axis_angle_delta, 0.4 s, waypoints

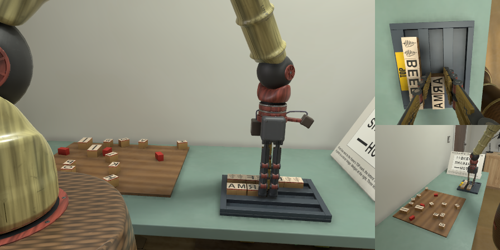R 333 -499 43, 0 1 -100, -97 26 1, 33. Base. Camera -392 -195 386, 96 -14 -25, -14 -99 0

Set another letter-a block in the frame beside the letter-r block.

position: 0.0 0.0 -0.1; rotation: -0.04 -0.53 -0.85 0.6; gripper: 4.4
base: 0.1 0.0 0.0
